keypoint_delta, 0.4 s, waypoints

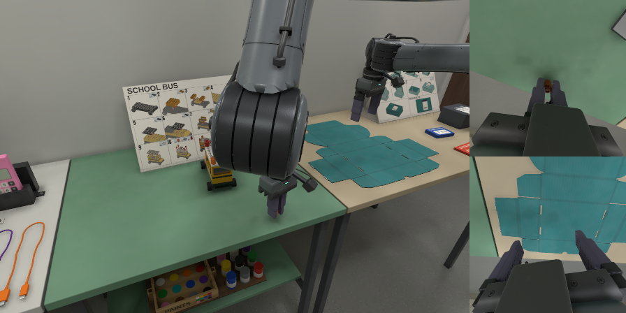R 445 366 894, 0 100 0, 80 0 60, 94. L 112 523 581, 0 100 0, 79 0 61, 14. Base. Camera 1332, 0 51 86, 100 0 0

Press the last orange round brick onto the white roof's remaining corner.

R500500500 L426405579494500495505500504
